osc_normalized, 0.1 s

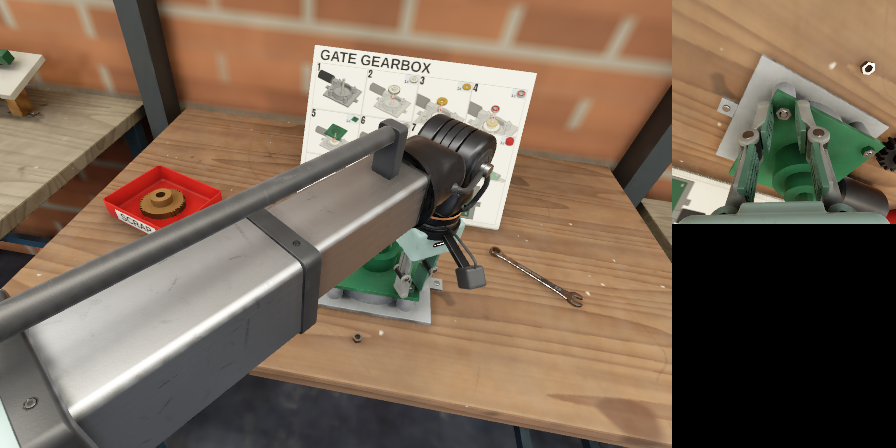R 754 -49 65, 0 0 -100, -89 46 0, 21. Base. Camera 384 -172 512, 59 44 -68, 64 -76 6

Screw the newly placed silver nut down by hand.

[0.000, 0.000, 0.000, 0.000, 0.000, 0.344, 0.55, 0.000, 0.000, 0.000]
